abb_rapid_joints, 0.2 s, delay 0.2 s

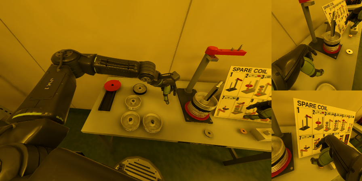R joints 64 92 -66 115 64 -46 69, 477 -422 134, 27 31 -91, 88 -47 10, 29, tips 15 16 124, 15 77 126, 6 43 74, -10 41 66, -22 40 59. L joints 98 29 -97 110 71 -46 73, 450 -64 146, -18 -39 -90, -90 44 -2, 40, tips 15 -9 125, 15 -84 125, 7 -44 74, -10 -40 66, -21 -39 60. Torso joints 283. Base. Head 17 45. Camera 99 22 514, 67 21 -71, 30 -95 0
T_ROB_R: MoveAbsJ [64.0,92.4,-65.5,114.6,64.1,-46.2,68.5], vmax, fine, tool0;
T_ROB_R: g_MoveTo 28.9;
T_ROB_R: Set_thumb [15.0,16.3,124.5];
T_ROB_R: Set_index [14.9,77.1,125.6];
T_ROB_R: Set_middle [6.5,43.3,74.0];
T_ROB_R: Set_ring [-9.8,40.6,66.4];
T_ROB_R: Set_little [-21.8,39.5,59.1];
T_ROB_L: MoveAbsJ [97.9,29.1,-96.7,109.6,71.4,-45.5,73.0], vmax, fine, tool0;
T_ROB_L: g_MoveTo 39.8;
T_ROB_L: Set_thumb [14.9,-9.1,124.6];
T_ROB_L: Set_index [14.8,-84.1,125.1];
T_ROB_L: Set_middle [6.6,-43.6,73.9];
T_ROB_L: Set_ring [-10.0,-40.3,66.0];
T_ROB_L: Set_little [-21.2,-38.7,59.7];
Set_torso [283.2];
Set_base [0.0,0.0,0.0];
Set_head [17.3,45.4];

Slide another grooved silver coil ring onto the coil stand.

T_ROB_R: MoveAbsJ [64.0,92.4,-65.6,114.6,64.0,-46.2,68.5], vmax, fine, tool0;
T_ROB_R: g_MoveTo 28.7;
T_ROB_R: Set_thumb [15.3,16.2,124.4];
T_ROB_R: Set_index [14.9,77.0,125.6];
T_ROB_R: Set_middle [6.5,43.4,73.2];
T_ROB_R: Set_ring [-9.8,40.6,66.6];
T_ROB_R: Set_little [-21.6,39.5,59.2];
T_ROB_L: MoveAbsJ [95.2,40.6,-99.6,130.0,56.0,-50.2,88.9], vmax, fine, tool0;
T_ROB_L: g_MoveTo 40.2;
T_ROB_L: Set_thumb [14.9,-8.5,124.5];
T_ROB_L: Set_middle [6.6,-43.9,73.2];
T_ROB_L: Set_ring [-10.0,-40.4,65.3];
T_ROB_L: Set_little [-20.9,-38.6,59.8];
Set_base [0.1,-0.1,0.0];
